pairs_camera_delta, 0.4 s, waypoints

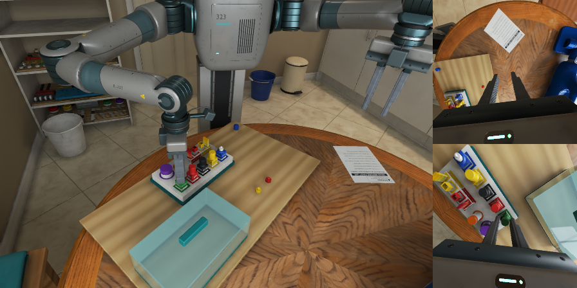R -104 90 749, -3 79 61, 11 61 -78, 29. L 419 -97 678, -3 79 61, 76 42 -50, 36. Camera 1382, 3 -79 -61

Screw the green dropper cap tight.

R: position x=+0 y=+0 z=+0 rotation rx=+1.8 ry=-44.0 rz=-34.2 | L: position x=+0 y=+0 z=+0
